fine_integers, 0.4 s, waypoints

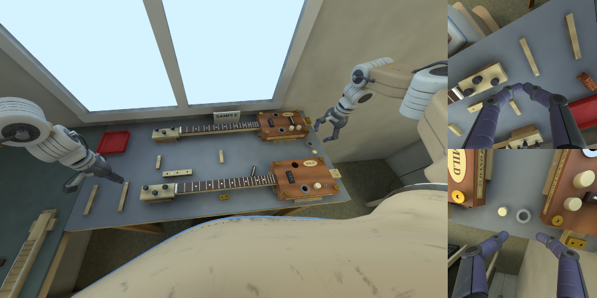R 395 -575 83, 0 0 -100, 100 5 0, 47, tips 0 -32 146, 0 31 147. L 368 308 127, 0 0 -100, 52 85 0, 0, tips 0 8 145, 0 -5 146. Base. Head -14 57. Camera 84 -19 644, 52 -13 -84, -25 -97 0
39512,-57529,8264,21668,22747,-10,4669,0,-3196,14600,0,3132,14653,36831,30786,12674,8513,30234,-43,0,0,849,14519,0,-501,14607,0,0,0,-2500,10001

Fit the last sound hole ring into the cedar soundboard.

39529,-56784,6974,14174,28061,-25,4662,0,-3207,14597,0,3148,14646,36843,30784,12670,8509,30229,-66,0,0,675,14426,0,-148,14493,1,-5,2,-2489,9997
